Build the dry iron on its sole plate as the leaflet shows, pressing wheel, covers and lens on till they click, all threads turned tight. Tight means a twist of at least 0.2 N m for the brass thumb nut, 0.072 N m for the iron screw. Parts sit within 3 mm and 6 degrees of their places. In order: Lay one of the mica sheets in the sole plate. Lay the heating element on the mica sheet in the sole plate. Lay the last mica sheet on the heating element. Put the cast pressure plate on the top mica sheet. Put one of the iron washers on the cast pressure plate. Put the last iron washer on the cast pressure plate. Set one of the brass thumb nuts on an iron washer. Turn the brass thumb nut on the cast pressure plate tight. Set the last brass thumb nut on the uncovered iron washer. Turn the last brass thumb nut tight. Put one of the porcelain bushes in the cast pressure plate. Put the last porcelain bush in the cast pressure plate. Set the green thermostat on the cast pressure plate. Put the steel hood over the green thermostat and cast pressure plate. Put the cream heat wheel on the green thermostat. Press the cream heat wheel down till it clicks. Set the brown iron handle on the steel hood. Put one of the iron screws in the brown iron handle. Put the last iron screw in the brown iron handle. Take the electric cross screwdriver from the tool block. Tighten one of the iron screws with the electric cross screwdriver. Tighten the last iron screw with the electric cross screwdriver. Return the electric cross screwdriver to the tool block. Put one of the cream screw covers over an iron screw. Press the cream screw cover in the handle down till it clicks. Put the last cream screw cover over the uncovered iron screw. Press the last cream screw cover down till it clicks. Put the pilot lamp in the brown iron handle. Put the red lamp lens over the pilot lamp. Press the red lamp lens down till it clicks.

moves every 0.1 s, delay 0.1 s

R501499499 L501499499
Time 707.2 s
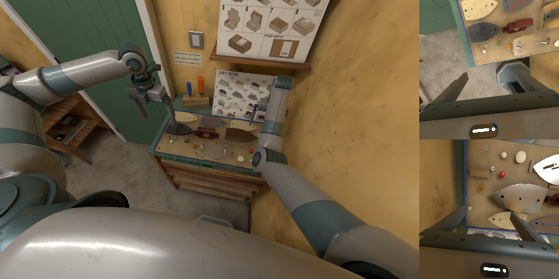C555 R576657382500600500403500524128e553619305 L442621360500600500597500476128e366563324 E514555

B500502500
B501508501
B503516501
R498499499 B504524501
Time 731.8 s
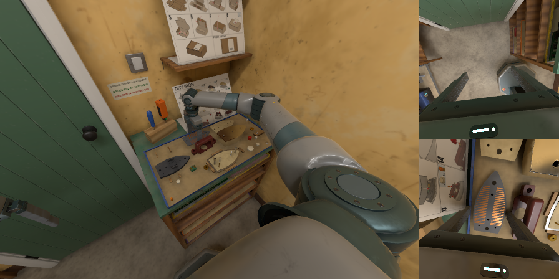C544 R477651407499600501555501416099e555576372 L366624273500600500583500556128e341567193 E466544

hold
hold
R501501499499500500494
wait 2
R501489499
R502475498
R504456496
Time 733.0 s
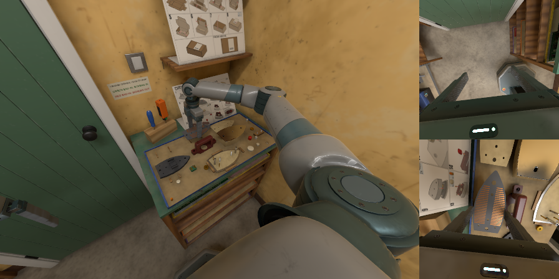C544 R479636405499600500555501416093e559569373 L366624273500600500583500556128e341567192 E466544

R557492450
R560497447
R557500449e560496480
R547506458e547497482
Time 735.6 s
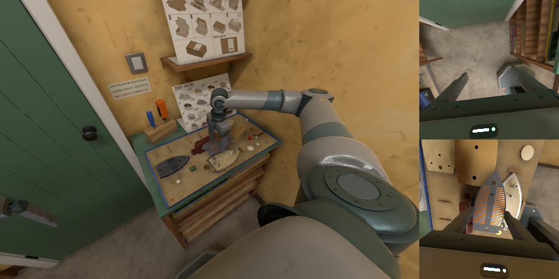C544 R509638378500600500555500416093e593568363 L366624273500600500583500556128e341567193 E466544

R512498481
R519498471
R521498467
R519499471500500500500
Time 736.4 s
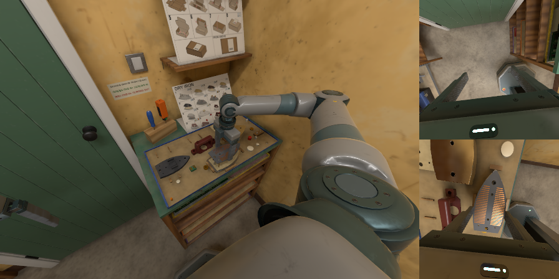C544 R517638366500600501555501416093e602567358 L366624274500600500583500556128e341567193 E466544

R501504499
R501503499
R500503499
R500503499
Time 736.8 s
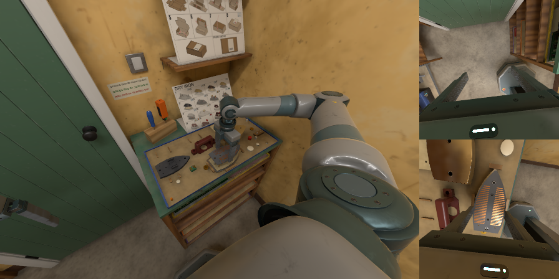C544 R517640365500600500555501416093e602568358 L366624273500600500583500556128e341567193 E466544

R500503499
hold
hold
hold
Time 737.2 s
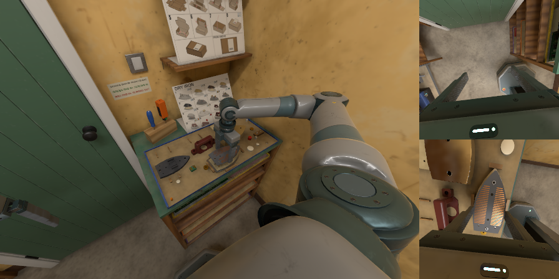C544 R517641365500600500555500416093e602568358 L366624273500600500583500556128e341567193 E466544

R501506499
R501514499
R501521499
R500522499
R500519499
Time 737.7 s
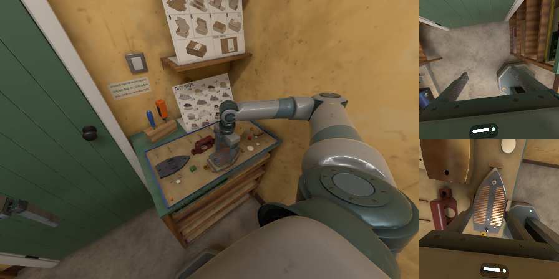C544 R517645365500600500555500416093e602569358 L366624273500600500583500556128e341567193 E466544

R500515499501500500510
R500509499501500500509
hold
hold
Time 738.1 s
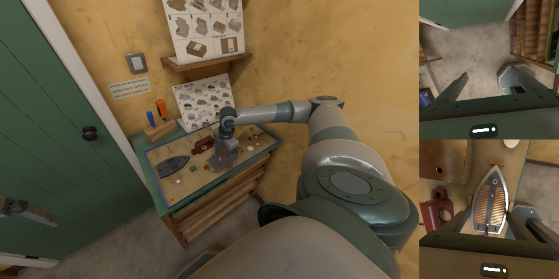C544 R517651365500600501555501416102e602572358 L366624273500600500583500556128e341567193 E466544

hold
hold
R501487500
R501474501500500500514e501488502
R502463510
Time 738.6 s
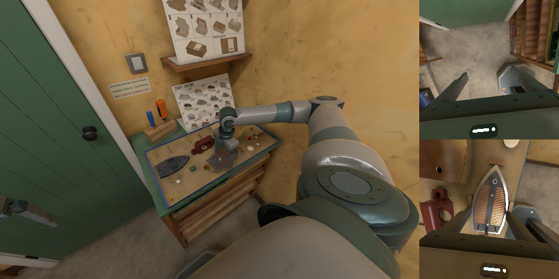C544 R517649365500600501555501416107e602572358 L366624273500600500583500556128e341567193 E466544

R503461522
R506470543
R509483561
R511493573
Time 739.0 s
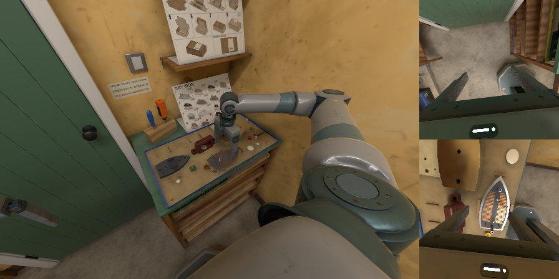C544 R518638375500600501555501416116e602566358 L366624274500600500583500556128e341567193 E466544

R511498578
R511498579
R511499579e476499513
R511499580501500500500
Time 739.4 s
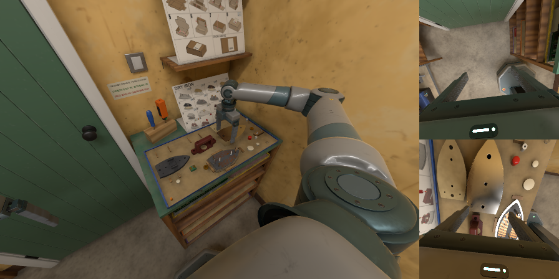C544 R522637400500600500555500416116e599566360 L366624273500600500583500556128e341567193 E466544

R511499580
R510499578
R510499574
R509500564
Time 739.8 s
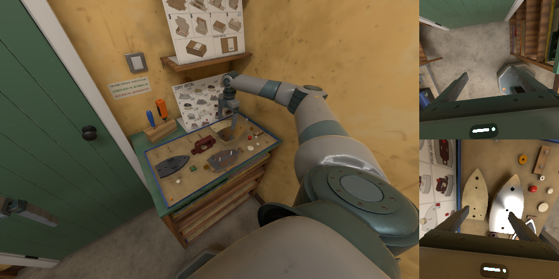C544 R525637426499600499555499416116e588566365 L366624273500600500583500556128e341567193 E466544

R507502551
R505506532
R503509517
hold
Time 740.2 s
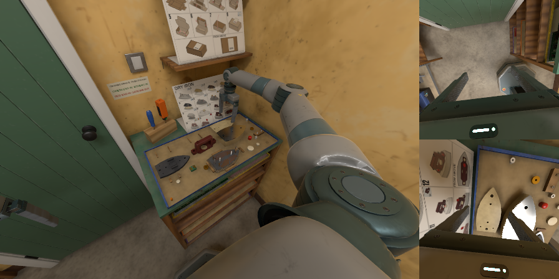C544 R528638442499600499555500416116e574566370 L366624273500600500583500556128e341567192 E466544

R501504502
hold
hold
hold
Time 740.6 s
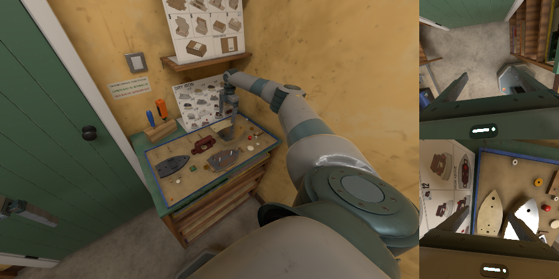C544 R528640444500600500555500416116e573567370 L366624273500600500583500556128e341567192 E466544

hold
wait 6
R500509498500500500492
R501520499
R501526499
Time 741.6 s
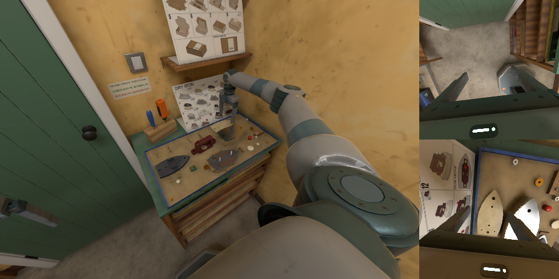C544 R528641443500600500555500416108e573568370 L366624273500600500583500556128e341567193 E466544

R501526499
R501520499
R500515498e493506501
R495508495e495501501
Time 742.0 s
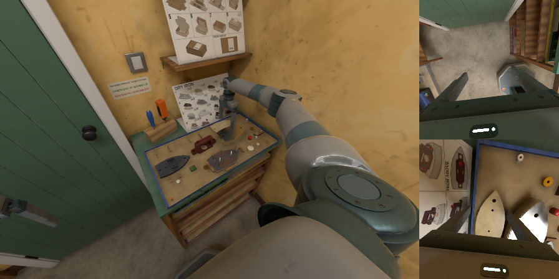C544 R528650443500600500555500416108e571572370 L366624273500600500583500556128e341567192 E466544

R489503491
R485500489
R483499488
R483499487
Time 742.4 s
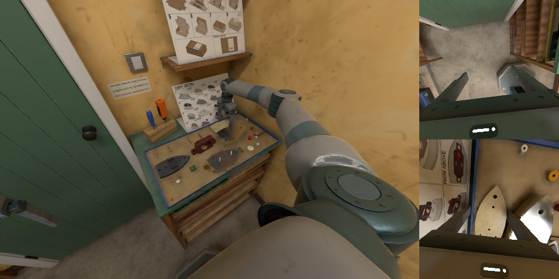C544 R524651441500600500555500416108e571572370 L366624273500600500583500556128e341567192 E466544

R483499487
R485499488
R488499490
R492499493
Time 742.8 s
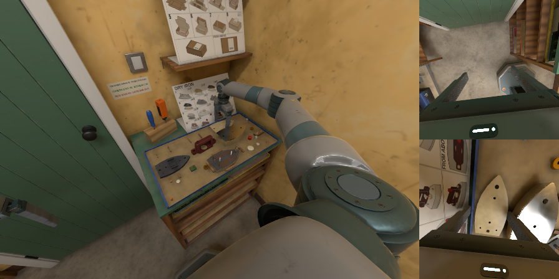C544 R519651437500600500555500416108e571572370 L366624273500600500583500556128e341567192 E466544

hold
hold
R500499499500500500482
hold
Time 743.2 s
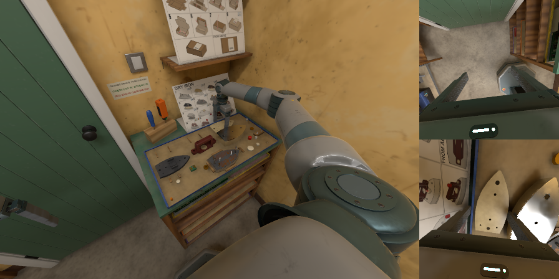C544 R518651436500600500555500416107e571572370 L366624273500600500583500556128e341567192 E466544

hold
hold
hold
R503498496499500499494
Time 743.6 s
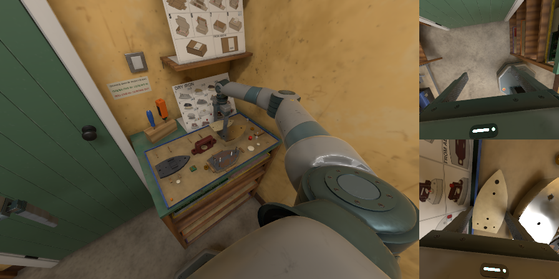C544 R517652437499600501555501416093e571572370 L366624273500600500583500556128e341567192 E466544

hold
hold
R503498495
hold
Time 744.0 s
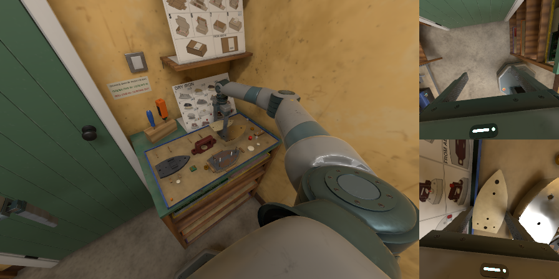C544 R517651437500600501555501416093e571572370 L366624273500600500583500556128e341567192 E466544

hold
hold
hold
hold
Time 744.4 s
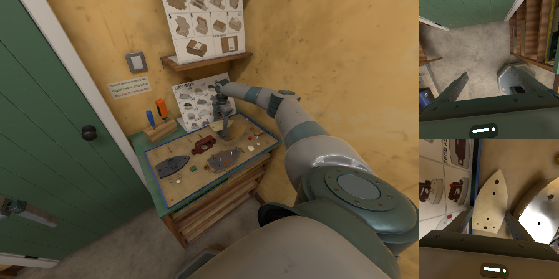C544 R517652437500600501555501416093e571572370 L366624273500600500583500556128e341567192 E466544

hold
hold
hold
hold
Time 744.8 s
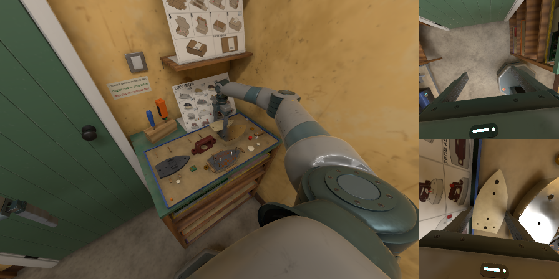C544 R517652437500600501555501416093e571572369 L366624273500600500583500556128e341567192 E466544

hold
hold
hold
hold
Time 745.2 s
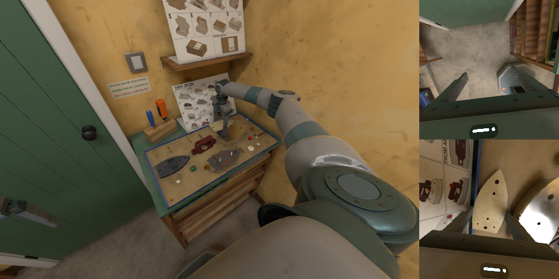C544 R517652437500600501555501416093e571572369 L366624273500600500583500556128e341567192 E466544

hold
R503485495
R503471494
R502452491
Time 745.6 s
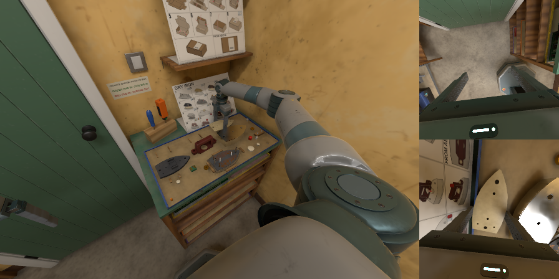C544 R517650436500600500555500416093e571572369 L366624273500600500583500556128e341567191 E466544

R500443485
R496452469
R492468451e527488493
R490484434e534493489
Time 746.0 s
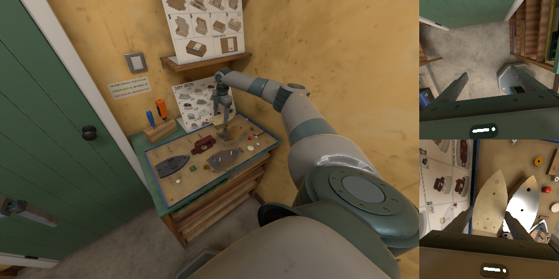C544 R517634431500600501555501416093e575566370 L366624273500600500583500556128e341567193 E466544

R489492423e532496489
R489497416
R489499415
R488500416
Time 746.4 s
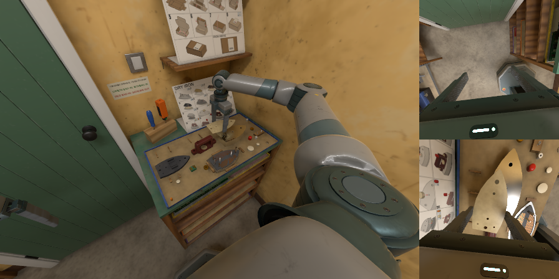C544 R513631407500600502555501416093e587564366 L366624273500600500583500556128e341567193 E466544

R489502420
R491508435
R494514452
R496518472
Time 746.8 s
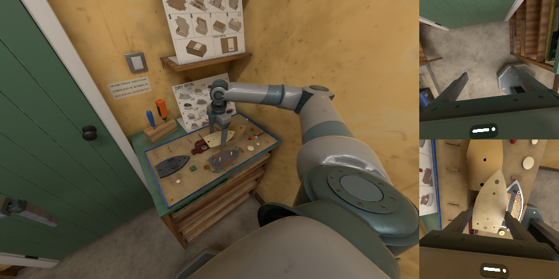C544 R509632383500600501555501416093e592565364 L366624273500600500583500556128e341567193 E466544

R498517486
R499512495499500501500
hold
hold
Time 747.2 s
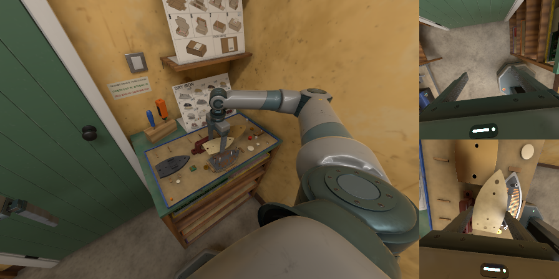C544 R508638378500600500555500416093e592568363 L366624273500600500583500556128e341567193 E466544

R501499499
hold
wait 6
R506498491501498500500
R512498482501497500500
